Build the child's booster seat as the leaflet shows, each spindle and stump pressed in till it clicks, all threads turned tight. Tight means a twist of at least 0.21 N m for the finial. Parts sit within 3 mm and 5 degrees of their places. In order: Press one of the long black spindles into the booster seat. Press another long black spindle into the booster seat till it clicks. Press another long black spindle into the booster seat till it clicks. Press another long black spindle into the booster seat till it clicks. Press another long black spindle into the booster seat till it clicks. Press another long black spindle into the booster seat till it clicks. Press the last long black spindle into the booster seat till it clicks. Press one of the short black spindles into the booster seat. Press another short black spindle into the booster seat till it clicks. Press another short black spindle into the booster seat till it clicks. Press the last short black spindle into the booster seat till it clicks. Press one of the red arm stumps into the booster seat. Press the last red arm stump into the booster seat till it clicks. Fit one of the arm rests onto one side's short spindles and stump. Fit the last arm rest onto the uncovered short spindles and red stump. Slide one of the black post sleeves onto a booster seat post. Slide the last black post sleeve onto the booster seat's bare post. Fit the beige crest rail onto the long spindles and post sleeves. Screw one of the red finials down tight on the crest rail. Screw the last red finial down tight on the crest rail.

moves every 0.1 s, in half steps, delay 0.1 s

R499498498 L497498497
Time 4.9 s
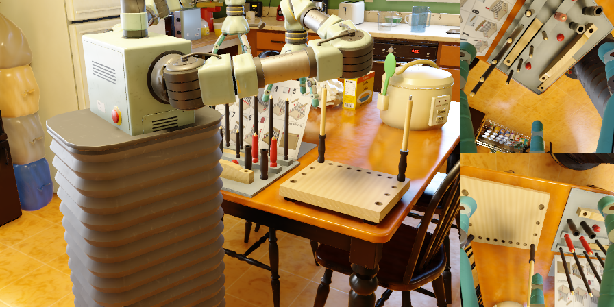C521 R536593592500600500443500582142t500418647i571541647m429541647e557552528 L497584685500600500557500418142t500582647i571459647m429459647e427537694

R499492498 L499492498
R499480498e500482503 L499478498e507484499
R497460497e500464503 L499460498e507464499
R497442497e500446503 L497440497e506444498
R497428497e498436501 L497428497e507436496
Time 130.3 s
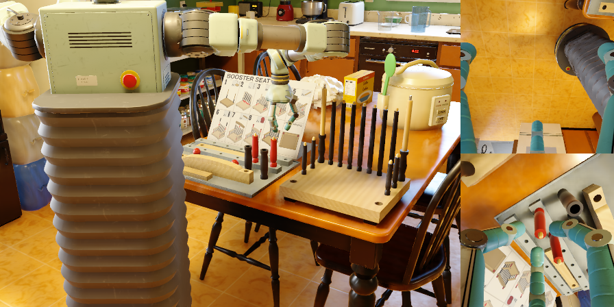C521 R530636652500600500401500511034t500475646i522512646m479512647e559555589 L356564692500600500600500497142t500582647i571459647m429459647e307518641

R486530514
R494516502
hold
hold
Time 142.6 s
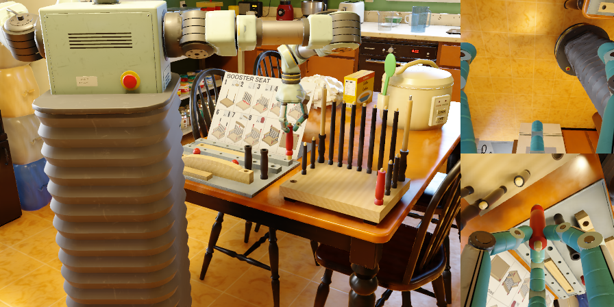C521 R539631631500600500401500511015t500485645i514509645m487508645e562546571 L356564691500600500600500497142t500582647i571459647m429459647e307518641

R494518369
R490530401
R491536437
R495528470
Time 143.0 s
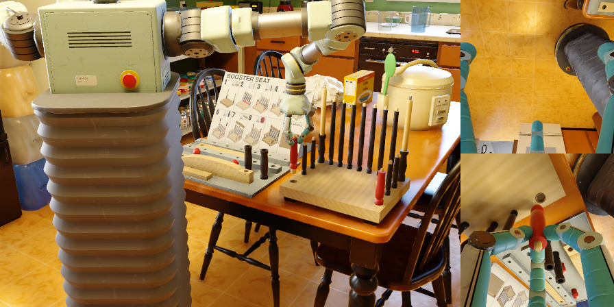C521 R539635610500600500401500511015t500485645i514509645m487508645e560537555 L355564691500600500600500497142t500582647i571459647m429459647e307517641

hold
hold
hold
Ri468480473
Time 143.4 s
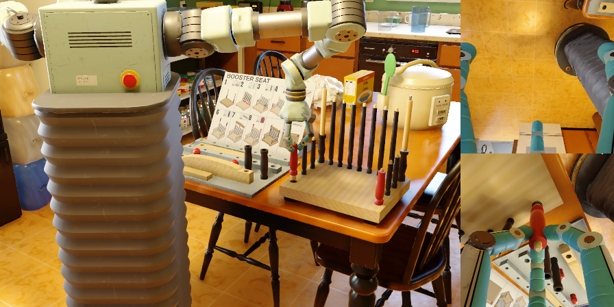C521 R539637609500600500401500511015t500485645i514509645m487508645e560537555 L356564692500600500600500497142t500582647i571459647m429459647e307517641

hold
hold
R499498498
R499500498
R499504498
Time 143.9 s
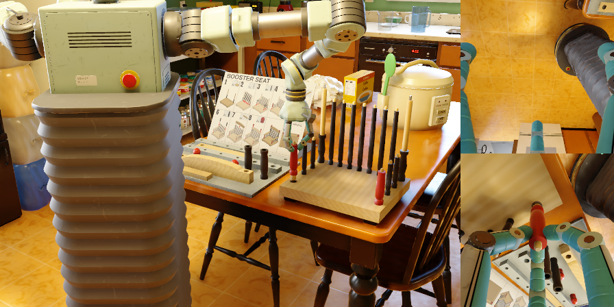C521 R539637608500600500401500511015t500485645i514508645m487508645e560537555 L355564691500600500600500497142t500582647i571459647m429459647e307517641

R497506497
R497508497
R497508497
R497510497
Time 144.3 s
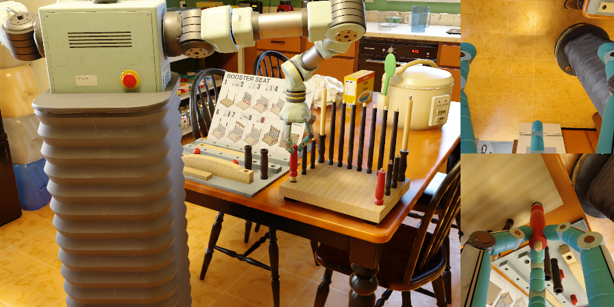C521 R539638608500600500401500511015t500485645i514508645m487508645e560537556 L356564691500600500600500497142t500582647i571459647m429459647e307517641

R499512498
R499512498
R500512500
R500512500
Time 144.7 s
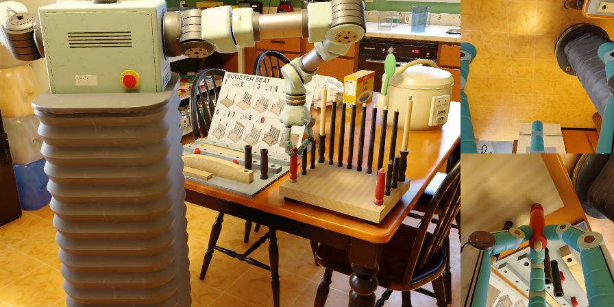C521 R539641608500600500401500511015t500485645i514508645m487508645e560539557 L356564691500600500600500497142t500582647i571459647m429459647e307517641

R499512498
R499512498
R499512498
R499512498
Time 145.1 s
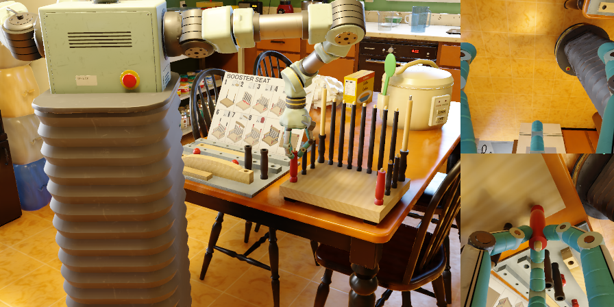C521 R539643609500600500401500511015t500485645i514509645m487508645e561539558 L356564691500600500600500497142t500582647i571459647m429459647e307517641

R497516497
R499518498
hold
hold
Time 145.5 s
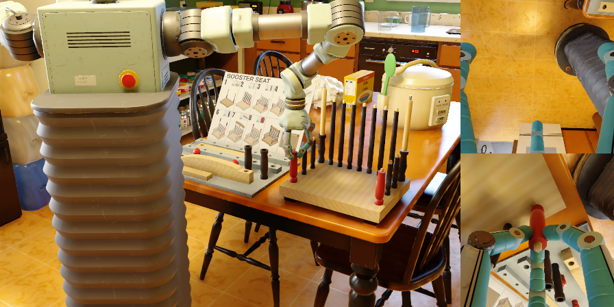C521 R539644609501600500401501511015t500485645i514508645m487508645e561540559 L355564691500600500600500497142t500582647i571459647m429459647e307517641

R500512497t500525485i469482476m530482476
R500506497t500513494i484490491m516491491
R500498497t500499500i499500500m501500500
R500496497t500498500i501500500m499501500
R499492498t500498500i502501500m498501500
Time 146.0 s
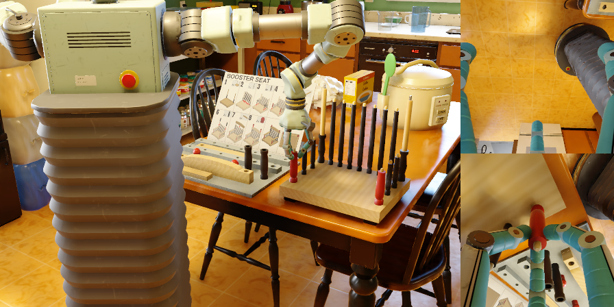C521 R539644609500600500401500511019t500482645i515509645m486508645e561540559 L355564691500600500600500497142t500582647i571459647m429459647e307518641

R499482498t500498500i502501500m498501500
R497468497t500500499i500500499m500500499
R497452497t500491500i508505500m491505500
R496444501500498500500t500481501i516509501m483510501
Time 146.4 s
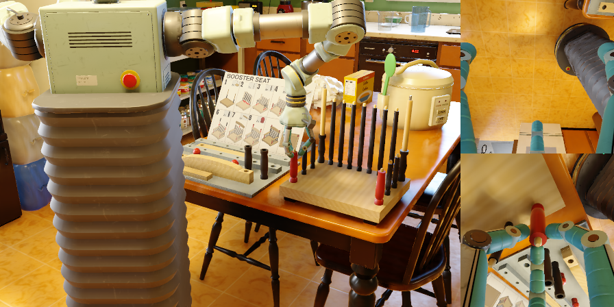C521 R539641609500600500401500511022t500481645i517510645m485509645e560539558 L356564691500600500600500497142t500582647i571459647m429459647e307517641

R489446515499496498500t500473502i523513502m476514502
R478456529499494498500t500472501i525514501m474515501
R466470550499490498500t500472500i525515500m474515500
R455484567497488500500t500473500i525514500m475514500
